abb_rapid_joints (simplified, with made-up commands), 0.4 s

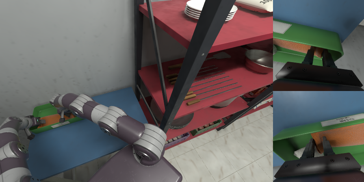R joints -18 82 -1 41 -6 49 46, 643 -22 851, 18 -3 -98, 42 91 5, 30. L joints 2 91 -7 34 23 40 -42, 730 160 857, 41 -24 -88, 42 91 -5, 30. Torso joints 751. Base. Camera 0 -54 1623, 46 -46 -76, -71 -71 0
T_ROB_R: MoveAbsJ [-17.7,82.4,-1.3,40.7,-6.4,49.1,46.4], v10, fine, tool0;
T_ROB_R: g_MoveTo 29.8;
T_ROB_L: MoveAbsJ [2.4,90.8,-6.6,33.8,23.4,39.6,-42.0], v10, fine, tool0;
T_ROB_L: g_MoveTo 29.9;
Set_torso [750.6];
Set_base [0.0,0.0,0.0];

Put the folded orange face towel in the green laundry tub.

T_ROB_R: MoveAbsJ [-17.8,81.5,-1.1,41.5,-6.4,49.0,46.5], v20, fine, tool0;
T_ROB_R: g_MoveTo 29.7;
T_ROB_L: MoveAbsJ [2.3,89.2,-5.8,35.5,23.8,38.8,-42.5], v20, fine, tool0;
Set_base [0.1,0.1,0.0];
